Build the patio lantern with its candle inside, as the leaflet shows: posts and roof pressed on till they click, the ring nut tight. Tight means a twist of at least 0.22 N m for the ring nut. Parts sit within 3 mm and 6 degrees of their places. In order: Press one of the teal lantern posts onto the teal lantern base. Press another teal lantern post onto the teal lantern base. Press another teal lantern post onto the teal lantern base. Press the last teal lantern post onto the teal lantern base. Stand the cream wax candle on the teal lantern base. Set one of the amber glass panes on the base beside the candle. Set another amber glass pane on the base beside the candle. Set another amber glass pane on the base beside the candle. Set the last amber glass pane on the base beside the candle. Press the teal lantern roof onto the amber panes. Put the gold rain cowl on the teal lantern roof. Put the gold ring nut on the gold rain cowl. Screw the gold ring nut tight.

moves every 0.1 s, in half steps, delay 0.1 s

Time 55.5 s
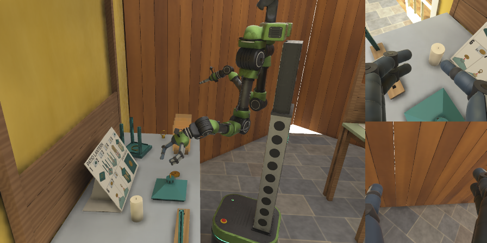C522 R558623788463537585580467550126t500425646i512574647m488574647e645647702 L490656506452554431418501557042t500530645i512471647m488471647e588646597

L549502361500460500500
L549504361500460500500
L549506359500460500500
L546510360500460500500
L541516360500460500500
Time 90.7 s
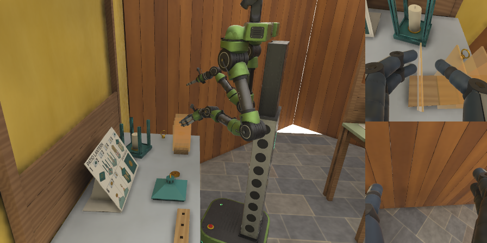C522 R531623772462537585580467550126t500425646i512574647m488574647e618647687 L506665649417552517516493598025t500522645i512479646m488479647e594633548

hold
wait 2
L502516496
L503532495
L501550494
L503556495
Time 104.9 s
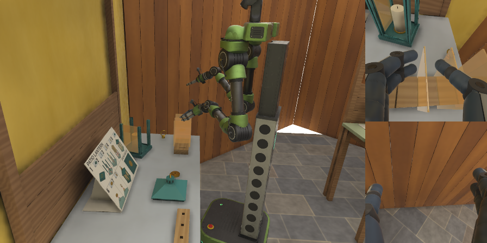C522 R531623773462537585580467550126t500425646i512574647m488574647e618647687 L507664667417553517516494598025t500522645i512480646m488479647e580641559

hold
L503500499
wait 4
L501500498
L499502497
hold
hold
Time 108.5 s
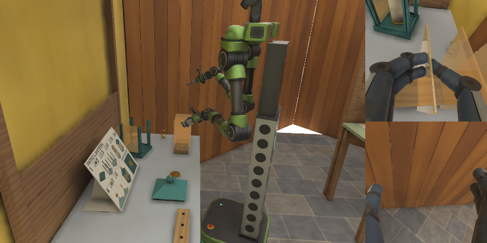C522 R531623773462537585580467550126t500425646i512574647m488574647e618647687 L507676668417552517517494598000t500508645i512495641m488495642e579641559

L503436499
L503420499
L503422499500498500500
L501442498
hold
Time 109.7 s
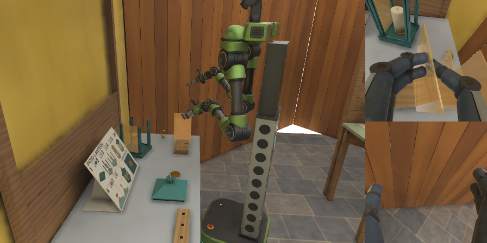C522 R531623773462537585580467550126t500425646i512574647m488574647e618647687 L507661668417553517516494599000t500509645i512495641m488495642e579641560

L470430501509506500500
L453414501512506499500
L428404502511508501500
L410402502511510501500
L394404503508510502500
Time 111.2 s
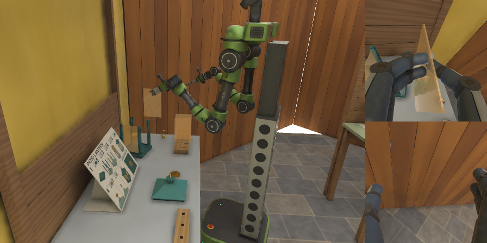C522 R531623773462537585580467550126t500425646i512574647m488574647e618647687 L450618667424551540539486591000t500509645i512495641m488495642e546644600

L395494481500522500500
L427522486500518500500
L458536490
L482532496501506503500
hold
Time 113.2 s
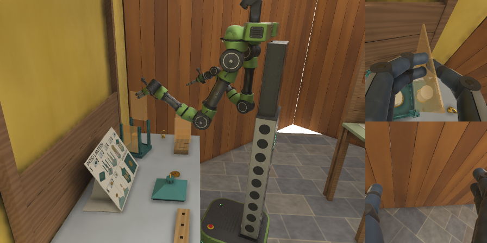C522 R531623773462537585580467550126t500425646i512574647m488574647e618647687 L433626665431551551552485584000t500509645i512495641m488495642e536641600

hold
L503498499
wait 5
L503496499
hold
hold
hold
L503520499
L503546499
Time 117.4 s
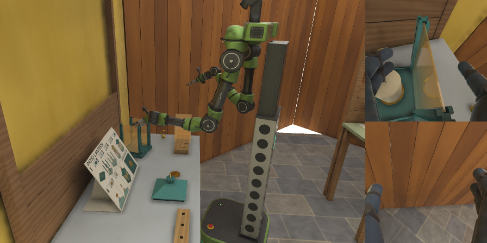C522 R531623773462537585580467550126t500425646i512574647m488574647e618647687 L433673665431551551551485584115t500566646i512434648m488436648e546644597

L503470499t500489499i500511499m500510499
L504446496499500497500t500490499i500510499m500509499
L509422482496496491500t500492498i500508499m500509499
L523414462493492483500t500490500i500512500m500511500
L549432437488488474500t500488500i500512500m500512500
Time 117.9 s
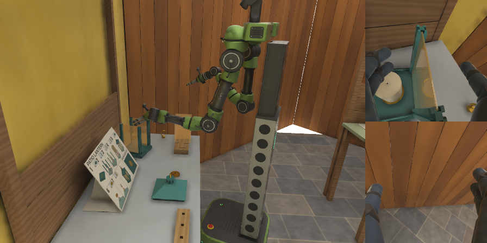C522 R531623773462537585580467550126t500425646i512574647m488574647e618647687 L434665663431553550551485585094t500558645i512446647m488448647e546644596

L574458419486484466500t500488500i500512500m500512500
L590488409486482462500t500489500i500512500m500512500
L598506408488480462500t500488500i500512500m500512500
L590514418488482465500t500488500i500512500m500512500
L575516435489486472500t500488500i500512500m500512500
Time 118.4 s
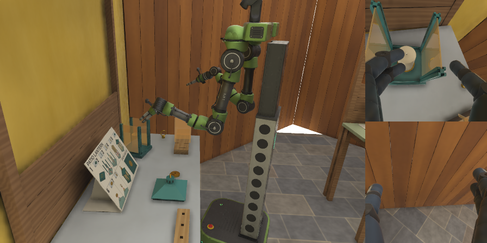C522 R531623772462537585580467550126t500425646i512574647m488574647e618647687 L448660648441571538537483591058t500540646i512464647m488465647e558646592

L550510458t500488500i500512500m500512500
Lt500488500i500505500m500505500
Lt500494500i500505500m500505500
L504502496499498497500t500495500i500504500
Lt500496499i500505499m500505499
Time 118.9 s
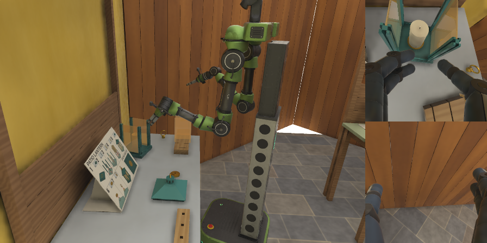C522 R531623773462537585580467550126t500425646i512574647m488574647e618647687 L456662641446578532531483593031t500525646i512476647m488478647e562647591

Lt500499500i500501500m500501500
L503498499t500499500i500501500
B500499500
B500493500
B500482500
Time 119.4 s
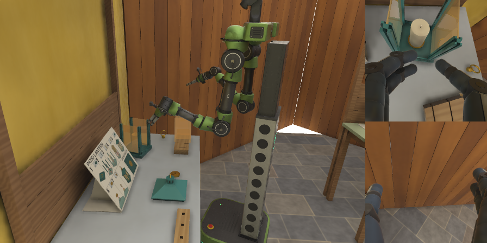C522 R531623773462537585580467550126t500425646i512574647m488574647e619647688 L456662641446578532530483594026t500522646i512479646m488480647e562647592

B501470500
B501460499
B501451499
B501444499
B501439500
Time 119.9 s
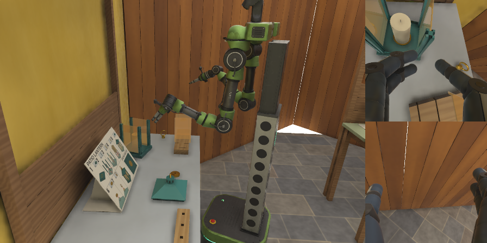C522 R539623791463537585580467550126t500425646i512574647m488574647e628647709 L464662659447578532531483594025t500522646i512479646m488480647e571647613

B501437499
B501437499
B501439499
B501443500
B501448500
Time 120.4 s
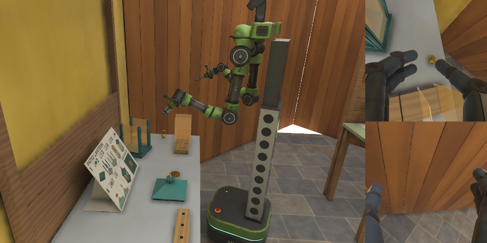C522 R553623822463537585580467550126t500425646i512574647m488574647e641647739 L478662691447578532531483594025t500522646i512480646m488480647e584647643

B501456499
B501466499
B501477500
Li500499500 B500488500
hold
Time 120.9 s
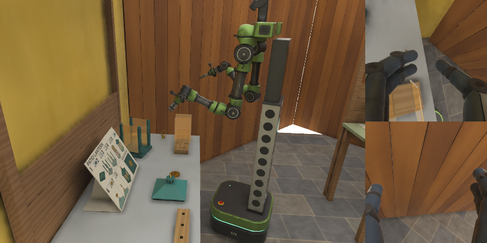C522 R561624840463538585580467550126t500425646i512574647m488574647e648647754 L485662709446578532531483594025t500522646i512480646m488480647e591647659

hold
hold
hold
hold
L517494488498498495500
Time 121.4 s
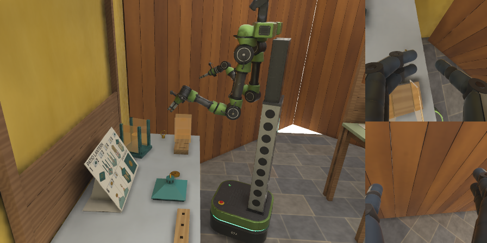C522 R561623839463537585580467550126t500425646i512574647m488574647e648647754 L485662708447578532531483593026t500522646i512479647m488480647e591647658

L533488470496494489500
L552482446494490481500
L566478430492488476500
L579476419488486470500
L586482413486484466500
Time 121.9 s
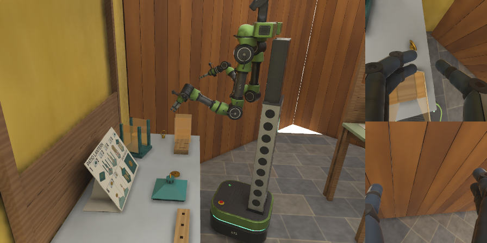C522 R561623840463537585580467550126t500425646i512574647m488574647e648647754 L493659700453584527525483595026t500522646i512479647m488480647e595647657

L578494421487482464500
L567510433488484467500
L548526453489488472500
L531536469492490480500
L517530484495494488500
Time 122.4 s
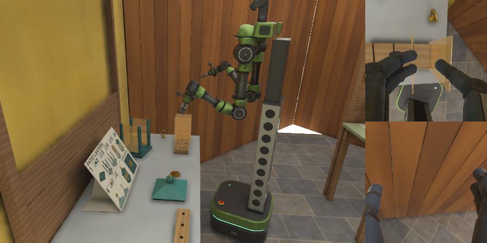C522 R561623840463537585580467550126t500425646i512574647m488574647e648647754 L506660687470594516512487598026t500522646i512479647m488479647e599647657

hold
hold
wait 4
L501500498
hold
hold
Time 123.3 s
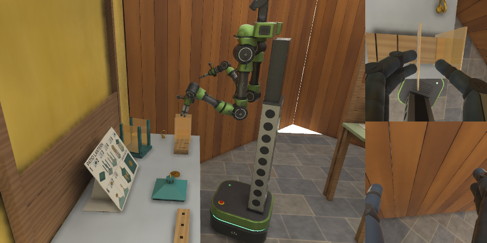C522 R561623840463537585580467550126t500425646i512574647m488574647e648647754 L508664685473595514509488599026t500522646i512479647m488479647e600647657

L501516494
L499532488
L500548487499500497500
L501554489
L503550495
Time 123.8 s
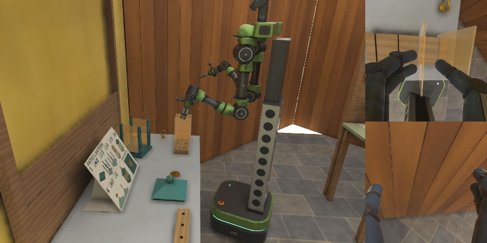C522 R561623840463537585580467550126t500425646i512574647m488574647e648647754 L507670683474596514509488599026t500522646i512479647m488479647e602647657

L502538496
L503522499
hold
L503504499
hold
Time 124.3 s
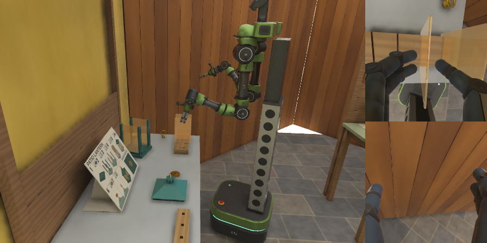C522 R561623840463537585580467550126t500425646i512574647m488574647e648647754 L507675683474596513509489599026t500522646i512479647m488479647e603647657

hold
hold
Lt500491500i500508500m500509500
Lt500476494i500524490m500524490
Lt500477494i500524490m500524490
Li500521489m500519490
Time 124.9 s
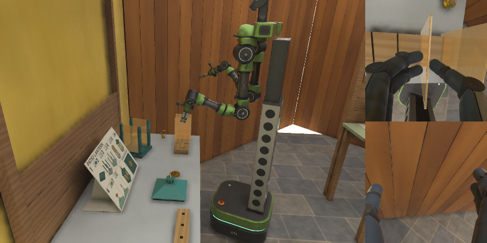C522 R561623840463537585580467550126t500425646i512574647m488574647e648647754 L507675683474596513509489599000t500508644i512493642m488493643e603647657

Lt500482492i500521487m500522487
Lt500479490
Lt500478489m500520487
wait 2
L503490499
L501480498
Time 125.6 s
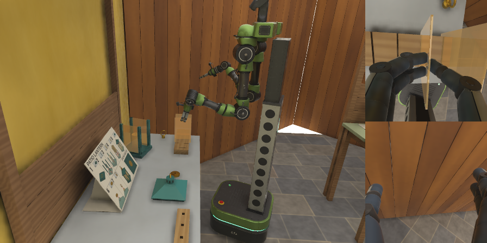C522 R561623840463537585580467550126t500425646i512574647m488574647e648647754 L507675683474596514509489599000t500509645i512495642m488495642e603647657

L501456498
L501436498
L503422499
L503422499
L503442499
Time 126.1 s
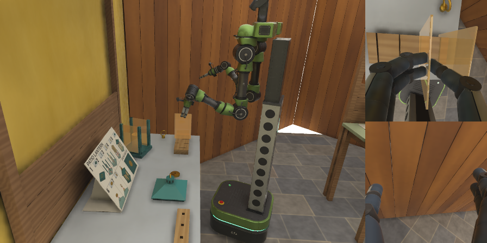C522 R561623840463537585580467550126t500425646i512574647m488574647e648647754 L507664683474596513509489599000t500509645i512495641m488495642e599647657

hold
hold
hold
hold
hold
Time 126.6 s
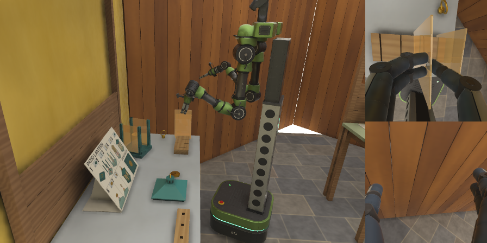C522 R561623840463537585580467550126t500425646i512574647m488574647e648647754 L507660683474596513509489599000t500509645i512495641m488495642e598647657

L500478500504494502500
L496458500506488501500
L484438501510476503500
L473430500511468501500
L455424500511460501500
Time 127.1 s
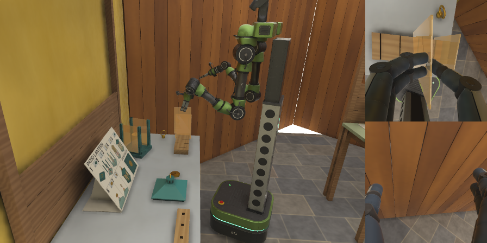C522 R561623840463537585580467550126t500425646i512574647m488574647e648647754 L505653683472595515499485599000t500509645i512495641m488495642e595647657

L440420499511456501500
L422420499508452502500
L411420498507450504500
L399420496505448503500
L389420494503448504500
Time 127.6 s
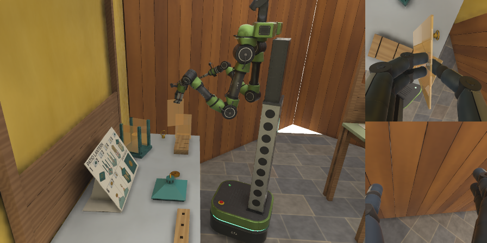C522 R561623840463537585580467550126t500425646i512574647m488574647e648647754 L490638683468594510469479593000t500509645i512495641m488495642e579645658

L382422490501450503500
L378424488501452503500
L377426483501454503500
L375430477501456503500
L372434469499460502500
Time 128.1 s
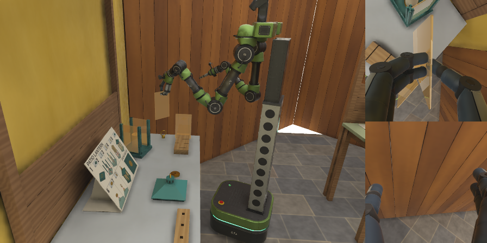C522 R561623840463537585580467550126t500425646i512574647m488574647e648647754 L465624680466594500441478578000t500509645i512495641m488495642e555637661

L371440462499462502500
L371446453499464502500
L373454445499466502500
L374460439499468502500
L376466435499468502500
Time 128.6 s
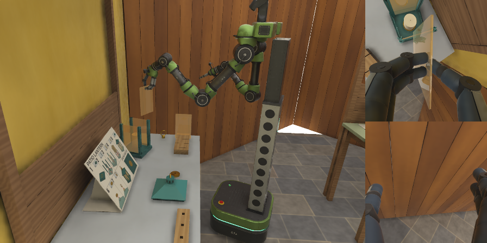C522 R561623840463537585580467550126t500425646i512574647m488574647e648647754 L440614672467594491423479561000t500509645i512495641m488495642e535624661

L376474431499470502500
L379484428499470502500
L392506435499472502500
L412528443499474502500
L441546461499480502500
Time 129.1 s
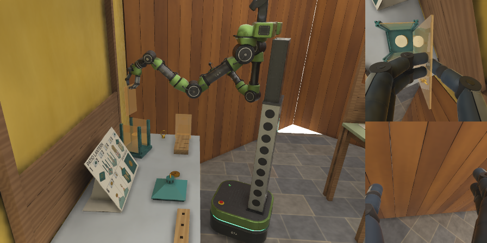C522 R561623840463537585580467550126t500425646i512574647m488574647e648647754 L416613659470594485413479544000t500509645i512495641m488495642e522610658

L467550477
L487538489499494502500
hold
hold
hold
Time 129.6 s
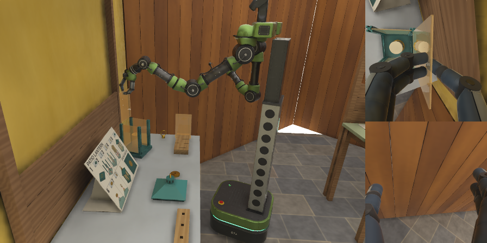C522 R561623840463537585580467550126t500425646i512574647m488574647e648647754 L412620656470594483411479539000t500509645i512495641m488495642e522609658

hold
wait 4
L505496503
hold
hold
hold
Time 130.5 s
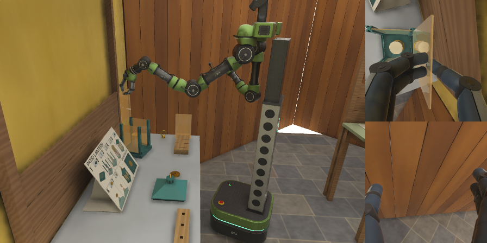C522 R561623840463537585580467550126t500425646i512574647m488574647e648647754 L412620656470594483411479539000t500509645i512495641m488495642e522610658

L504496500
L505498498499500502500
L505500498501500503500
L505504498
L505506498501500503500
L504508500
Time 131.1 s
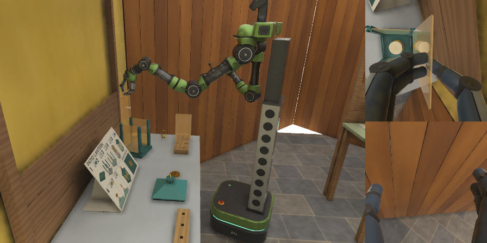C522 R561623840463537585580467550126t500425646i512574647m488574647e648647754 L412621656469594483411478539000t500509645i512495641m488495642e523611658

L503510499
L502510501
L504512502
L504512500
L504510500
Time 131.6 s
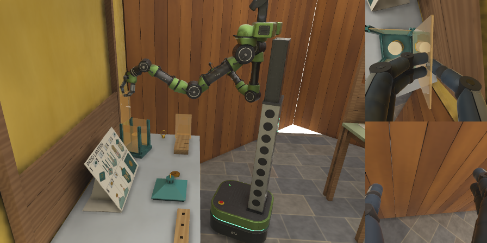C522 R561623840463537585580467550126t500425646i512574647m488574647e648647754 L412624656469593483411477539000t500509645i512495641m488495642e524612657

L504506500
hold
hold
hold
L504520502
L504546502
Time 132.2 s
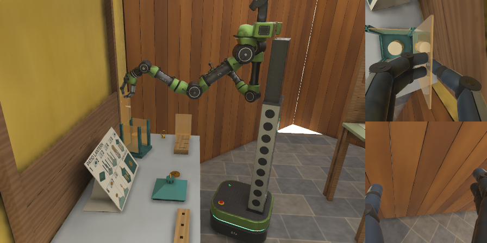C522 R561623840463537585580467550126t500425646i512574647m488574647e648647754 L412625656469593483411477539000t500509645i512495641m488495642e525613657

L504582502
L502608501
L502632501
L503642499
L504642500
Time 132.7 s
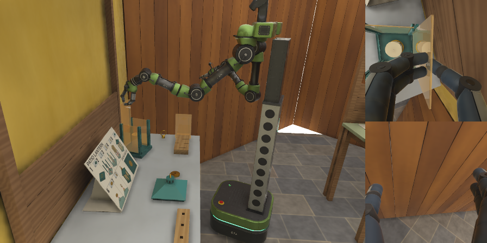C522 R561623840463537585580467550126t500425646i512574647m488574647e648647754 L412644656469594483411477539000t500509645i512495641m488495642e530618657

L504634500
L504614500
L504592500
L504564500
L504544500
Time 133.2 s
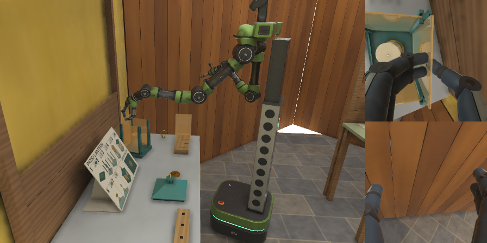C522 R561623840463537585580467550126t500425646i512574647m488574647e648647754 L412668656469594483411477539000t500509645i512495641m488495642e532621657

hold
L504508502
hold
hold
L504500502t500486493i500511494m500513492
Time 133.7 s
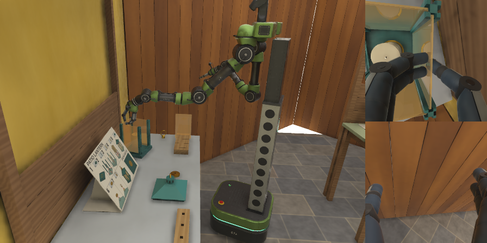C522 R561623840463537585580467550126t500425646i512574647m488574647e648647754 L412672656468593483411477539000t500510645i512495642m488495642e532621657

Lt500494498i500505498m500505498
Lt500501500i500499500m500499500
Lt500502500i500498500m500498500
Lt500503500i500497500m500497500
Lt500503499i500496500m500496500
Lt500512500i500484503m500484503
Lt500518501i500479505m500480504
L503496499t500523501i500473505m500474504
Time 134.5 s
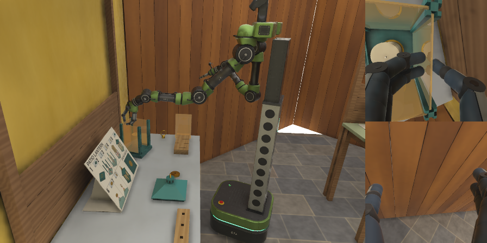C522 R561623840463537585580467550126t500425646i512574647m488574647e648647754 L412672656469593483411477539017t500519645i512484643m488485644e532621658

Lt500527501i500469503m500471503
Lt500528500i500471502m500471502
Lt500531499i500471500m500470500
Lt500528499i500477499m500475499
L503492499t500507500i500503498m500503498
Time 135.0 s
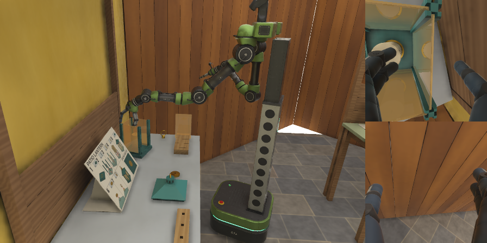C522 R561623840463537585580467550126t500425646i512574647m488574647e648647754 L412672656469593483411477539103t500561646i512441648m488442648e532621658

L503474499t500490499i500508498m500508498
L504450500499502502500t500490499m500509499
L513422504496508503500t500491499i500510500m500509500
L526406511495516506500t500489500i500512500m500512500
L552410526491528509500t500488500i500512500m500512500
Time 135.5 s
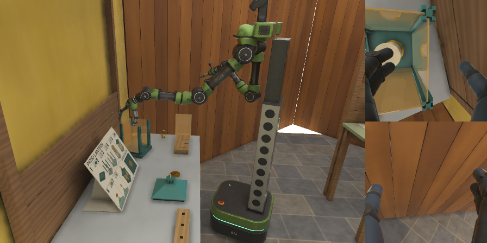C522 R561623840463537585580467550126t500425646i512574647m488574647e648647754 L413665656467593483412477541090t500557646i512449647m488449647e534622657

L578424537488536510500t500489500i500512500m500511500
L605446550487542512500t500489500i500512500m500512500
L621462558487544513500t500488500i500512500m500512500
L630476563487542513500t500488500i500512500m500512500
L633484565487542512500t500488500i500512500m500512500
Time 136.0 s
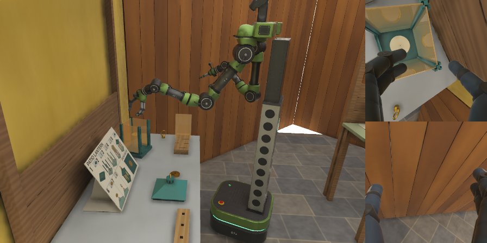C522 R561623840463537585580467550126t500425646i512574647m488574647e648647754 L429652664456589486427474563054t500538646i512467647m488468647e551635659

L636490564488540510500t500488500i500506500m500505500
L636494564488540510500t500489500i500505500m500506500
L636498564488538510500t500494500i500504500
L634498563488538510500t500496499i500504499m500504499
L636500564488538510500t500488496i500511497m500511497
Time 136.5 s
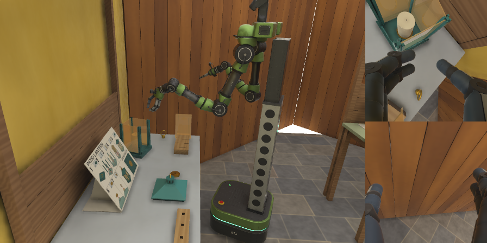C522 R561623840463537585580467550126t500425646i512574647m488574647e648647754 L455650676446584491449475582028t500523646i512478647m488478647e575644659

L636500564490540511500t500499500i500501500m500501500
L637502562490540511500
L635504561490540511500
L635508561488540510500
L633512560488542510500
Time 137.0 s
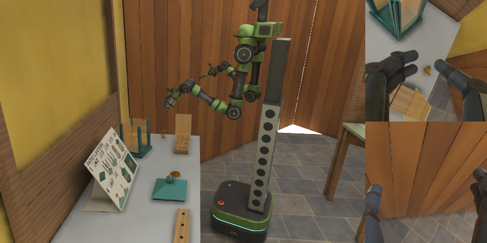C522 R561623840463537585580467550126t500425646i512574647m488574647e648647754 L481650689439579500474479594024t500521645i512480646m488480647e599647657

L631520557488544510500
L623528553487544512500
L604542543488542510500
L581552534488538510500
L552558522490528506500
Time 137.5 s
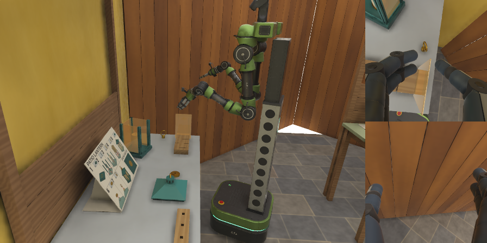C522 R561623840463537585580467550126t500425646i512574647m488574647e647647754 L504655700435575512503487599025t500522646i512480646m488480647e619644650

L532556512494520504500
L515538505
L508522502
hold
hold
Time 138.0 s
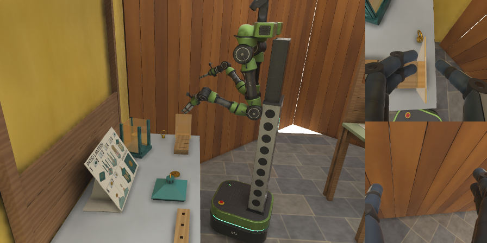C522 R561623840463537585580467550126t500425646i512574647m488574647e647647754 L509664702435574516514491599025t500522646i512480646m488480647e623643648

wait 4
L499500497
hold
hold
hold
L499514502499500502500
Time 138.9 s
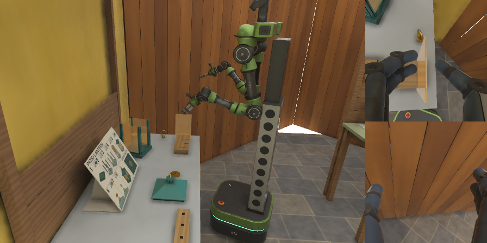C522 R561623840463537585580467550126t500425646i512574647m488574647e647647754 L509664702435574516514491599025t500522646i512480646m488480647e623643649

L500532504
L500548504
L503556504
L502550501
L502538501
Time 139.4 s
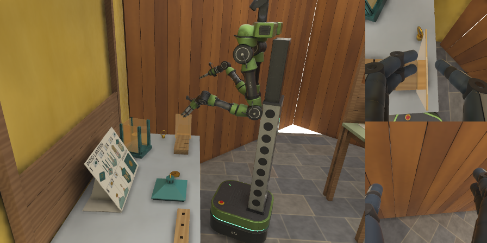C522 R561623840463537585580467550126t500425646i512574647m488574647e647647754 L509672703434574516514491599025t500522646i512480646m488480647e624643648

hold
L503510499
hold
hold
hold
Lt500480496i500519495m500519495
